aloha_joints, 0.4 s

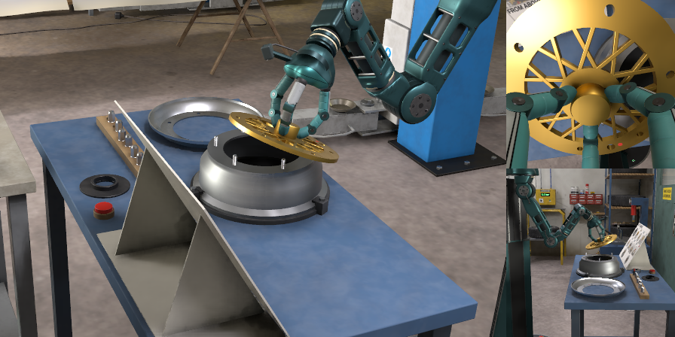R joints -43 21 124 30 -92 144, 379 359 194, 24 29 -93, 2 -96 -29, 37, tips 0 -26 151, 23 13 151, -23 13 151. Torso joints 745. Base. Camera -1 1769 813, 27 -86 -44, -95 -32 4
[-0.742, 0.361, 2.170, 0.523, -1.601, 2.520, 0.25, 0.000, -0.026, 0.151, 0.023, 0.013, 0.151, -0.023, 0.013, 0.151, 0.745, 0.000, 0.000, 0.000]

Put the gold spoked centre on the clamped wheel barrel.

[-0.550, 0.544, 1.939, 0.591, -1.884, 2.539, 0.15, 0.000, 0.004, 0.134, -0.012, -0.008, 0.125, 0.013, -0.007, 0.125, 0.745, 0.000, 0.000, 0.000]
